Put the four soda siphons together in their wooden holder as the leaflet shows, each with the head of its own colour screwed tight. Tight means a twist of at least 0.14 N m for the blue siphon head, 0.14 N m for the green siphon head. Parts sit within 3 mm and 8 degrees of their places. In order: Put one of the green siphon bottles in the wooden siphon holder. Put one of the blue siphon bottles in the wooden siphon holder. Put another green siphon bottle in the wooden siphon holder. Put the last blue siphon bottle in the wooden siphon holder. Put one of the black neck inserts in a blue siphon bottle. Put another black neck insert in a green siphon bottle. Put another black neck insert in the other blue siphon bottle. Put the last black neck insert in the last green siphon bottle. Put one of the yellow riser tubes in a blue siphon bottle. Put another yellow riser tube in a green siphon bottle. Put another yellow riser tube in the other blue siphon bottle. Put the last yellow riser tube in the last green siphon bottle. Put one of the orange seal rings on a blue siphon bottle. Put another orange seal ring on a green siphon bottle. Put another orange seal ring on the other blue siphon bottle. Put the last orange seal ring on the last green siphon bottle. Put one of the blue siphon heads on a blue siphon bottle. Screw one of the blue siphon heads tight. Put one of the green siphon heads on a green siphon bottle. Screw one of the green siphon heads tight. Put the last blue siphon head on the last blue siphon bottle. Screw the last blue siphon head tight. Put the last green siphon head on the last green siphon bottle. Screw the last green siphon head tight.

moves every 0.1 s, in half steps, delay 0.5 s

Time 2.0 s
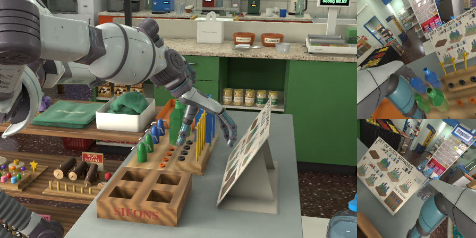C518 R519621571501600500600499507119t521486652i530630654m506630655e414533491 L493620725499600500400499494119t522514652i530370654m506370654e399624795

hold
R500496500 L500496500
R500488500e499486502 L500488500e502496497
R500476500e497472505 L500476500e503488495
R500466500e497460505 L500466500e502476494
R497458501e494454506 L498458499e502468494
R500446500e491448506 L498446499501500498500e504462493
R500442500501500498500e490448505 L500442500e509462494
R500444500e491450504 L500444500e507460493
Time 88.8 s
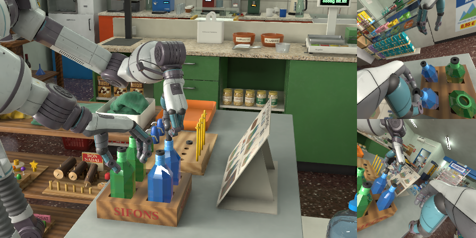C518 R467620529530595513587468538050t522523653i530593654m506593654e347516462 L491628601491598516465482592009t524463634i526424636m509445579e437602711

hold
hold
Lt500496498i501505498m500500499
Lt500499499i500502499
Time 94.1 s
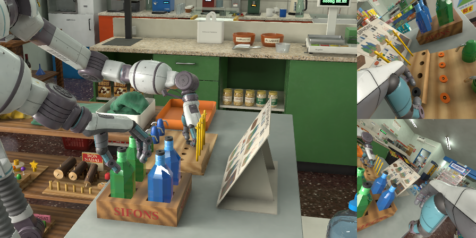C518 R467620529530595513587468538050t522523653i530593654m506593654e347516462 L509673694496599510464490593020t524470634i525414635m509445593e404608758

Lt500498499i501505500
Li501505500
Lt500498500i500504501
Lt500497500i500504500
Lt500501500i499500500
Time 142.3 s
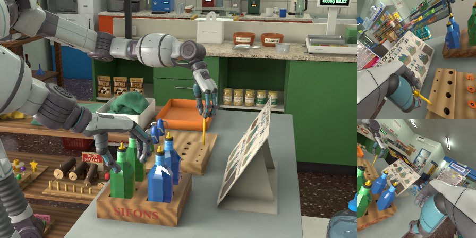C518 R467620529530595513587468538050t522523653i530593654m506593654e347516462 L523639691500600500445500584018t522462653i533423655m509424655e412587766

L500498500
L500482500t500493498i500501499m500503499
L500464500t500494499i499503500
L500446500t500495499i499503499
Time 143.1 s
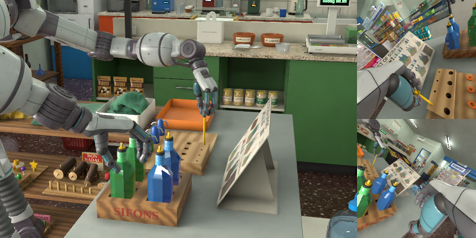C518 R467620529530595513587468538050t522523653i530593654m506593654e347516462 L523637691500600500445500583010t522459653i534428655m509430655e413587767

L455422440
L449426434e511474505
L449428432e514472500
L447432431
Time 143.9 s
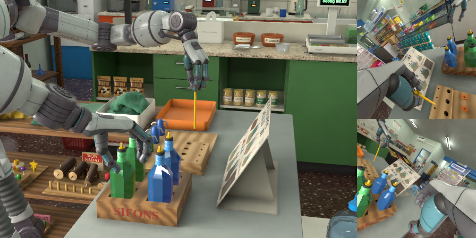C518 R467620529530595513587468538050t522523653i530593654m506593654e347516462 L512607676501600500445500583010t521460653i534429655m510430655e415577769

L440450419
L440456416
L438460415
L436468414e539486461
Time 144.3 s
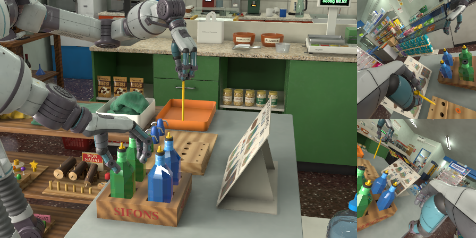C518 R467620529530595513587468538050t522523653i530593654m506593654e347516462 L500593661500600500445500583010t521460653i534429655m510430655e419573767

L435474413e540486457
L435480413
L433484412498500499500
L434494410
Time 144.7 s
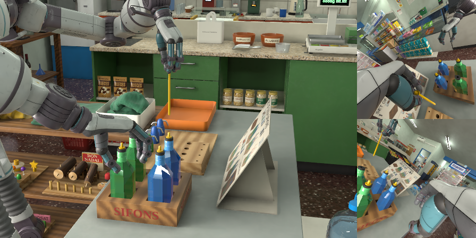C518 R467620529530595512587468538050t522523653i530593654m506593654e347516462 L488583644501600500445500583010t521460653i534429655m510430655e426570761

L438504415
L450520430
L463532450
L478534474
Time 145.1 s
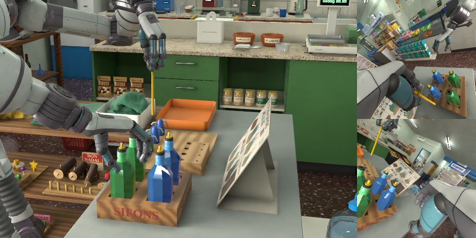C518 R467620529530595512587468538050t522523653i530593654m506593654e347516462 L474578626501600500445500583010t521460653i534429655m510430655e435568752

L491528492
L500516500
hold
L500500500
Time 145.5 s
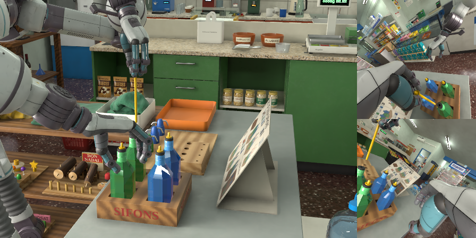C518 R467620529530595513587468538050t522523653i530593654m506593654e347516462 L462580609501600500445501583010t521460653i534429655m510430655e442569739

hold
L499500502
L502504508
L502508515
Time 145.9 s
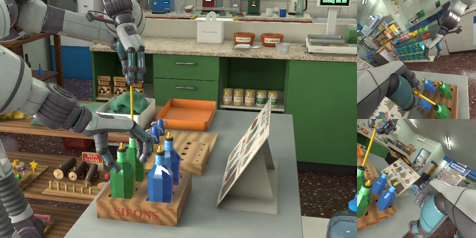C518 R467620530530595512587468538050t522523653i530593654m506593654e347516462 L461585607501600500445501583010t521460653i534429655m510430655e442572736

L501512513
L501512506
L500514500
L501514498
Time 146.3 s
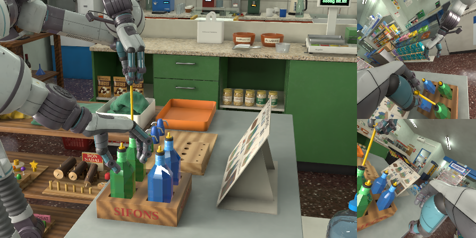C518 R467620529530595513587468538050t522523653i530593654m506593654e347516462 L460585608501600500445501583010t521460653i534429655m510430655e442573737

L500514500
L500516500
L500518500
L500516500
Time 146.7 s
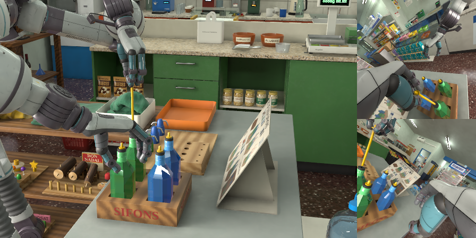C518 R467620530530595513587468538050t522523653i530593654m506593654e347516462 L461587610501600500445501583010t521460653i534429655m510430655e440574739

L500510500
hold
hold
hold
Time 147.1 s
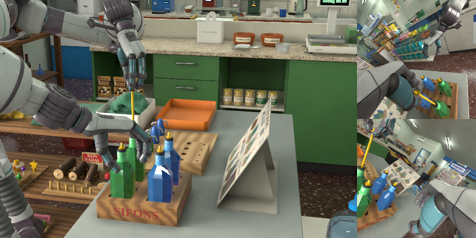C518 R467620529530595513587468538050t522523653i530593654m506593654e347516462 L461591609501600500445501583010t521460653i534429655m510430655e439576739

L499516490506500499500
L499534483510500499500
L500558486509500501500e504512483
L502574494504500500500
L500588500
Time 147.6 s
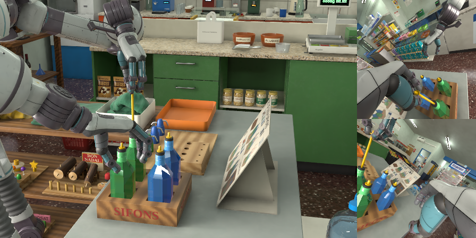C518 R467620529530595513587468538050t522523653i530593654m506593654e347516462 L461592609501600500445501583010t521460653i534429655m510430655e439577739

L501594503
L501590503
L500582500
L500562500
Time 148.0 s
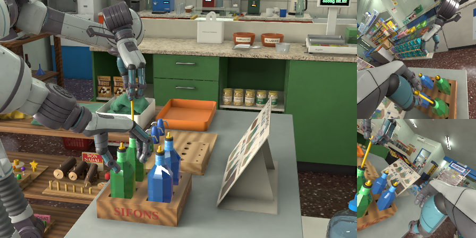C518 R467620529530595513587468538050t522523653i530593654m506593654e347516462 L461599607501600505445497583010t521460653i534429655m510430655e440578736

L498542499
L500520500
hold
hold
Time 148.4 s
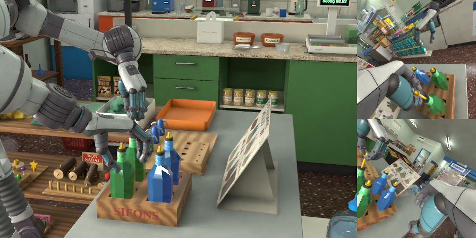C518 R467620530530595512587468538050t522523653i530593654m506593654e347516462 L461618607501600505445496583010t521460653i534429655m510430655e435588738

hold
Lt501496499i500502500m500502500
Lt500499500i500501500m500501500
Lt500501500i500500499m500499500
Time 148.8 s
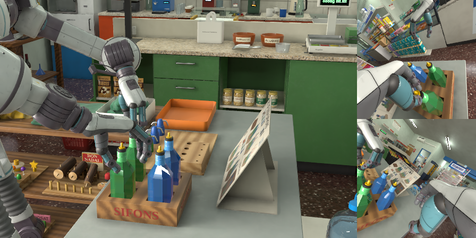C518 R467620529530595513587468538050t522523653i530593654m506593654e347516462 L461627607501600505445496583010t521460653i534429655m510430655e431593738

Li500499500
Lm500498500
Lt500501500i500498500m500498500
Lt500503500i500497500m500496500
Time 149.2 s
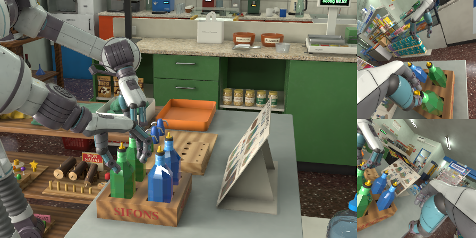C518 R467620529530595513587468538050t522523653i530593654m506593654e347516462 L461627607501600505445497583010t521460653i534428655m510430655e431593738

Lt500506500i500493500m500490500
Lt500507500i500491500m500485500
Lt500504500m500490500
Lt500501500m500497500
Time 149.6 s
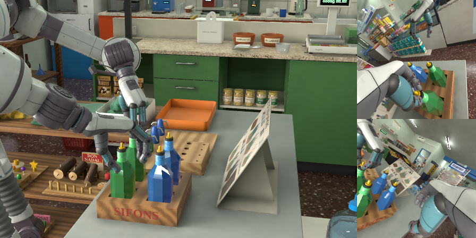C518 R467620529530595513587468538050t522523653i530593654m506593654e347516462 L461627607501600505445497583013t521461654i534427655m510429655e431593738

Lm500502500
L500496500t500499500
L500480500
L500464500e514476500
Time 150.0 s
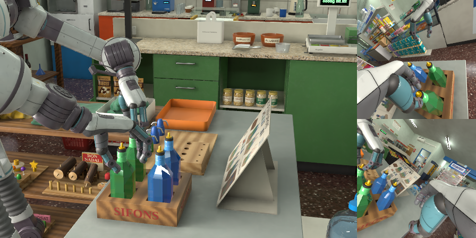C518 R467620529530595513587468538050t522523653i530593654m506593654e347516462 L461627607501600505445497583027t521467654i534420655m510419654e431593738

L500460500
L500466500
L500482500
hold
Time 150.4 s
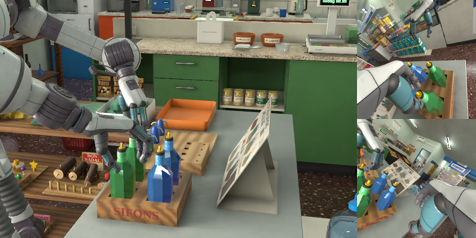C518 R467620529530595513587468538050t522523653i530593654m506593654e347516462 L461627607501600505445497583031t521468654i534417655m510416654e431593738

L500500500
hold
hold
Lt500505501i499493502m499504497
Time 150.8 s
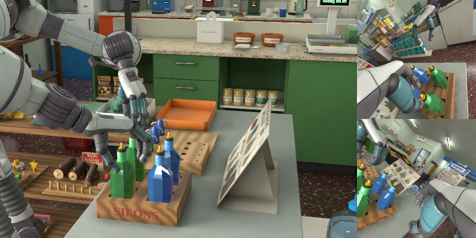C518 R467620529530595513587468538050t522523653i530593654m506593654e347516462 L461620607501600505445497583030t521467654i534417655m510417654e434589738

Lt500519502i497478503m498519483
Lt500533501i493465501m498525464
Lt501536498i490465496m500521452
Lt501527496i493477495m501509461
Lt500514497i495491497m501503482
Lm500501493
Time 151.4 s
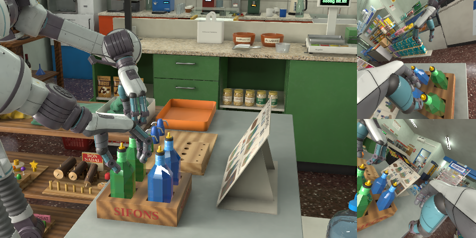C518 R467620529530595513587468538050t522523653i530593654m506593654e347516462 L461619607501600505445497583032t521468654i534415655m509418654e434589738

Lm500500496
L501502503t500497501i499501500
L506510513500502500500t500494501i499504501
L512522529500504500500t500491501i500507501
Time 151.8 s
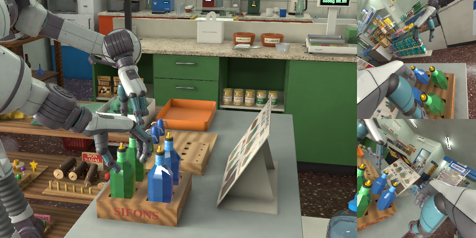C518 R467620529530595513587468538050t522523653i530593654m506593654e347516462 L461619607501600505445497583077t522508654i524376655m508446602e434589738

L523538550500508500500t500490500i500509501
L529552566501510503500t500490500i500510501
L532562575501510503500t500490500i500510500
L534566576501510503500t500490500i500510500
